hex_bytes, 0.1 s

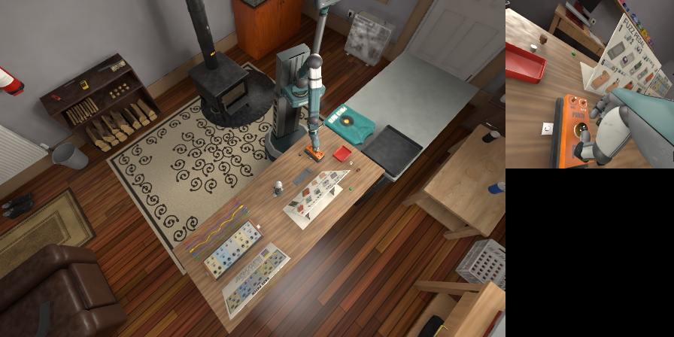R 351 1478 839, 0 100 -1, 11 -1 -99, 16, tips 17 25 107, 17 69 108, 6 44 74. Base. Camera 1551, -7 90 42, 100 7 0

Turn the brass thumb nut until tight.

7F97F2805800800800D3B800800800800800800800800800800800800
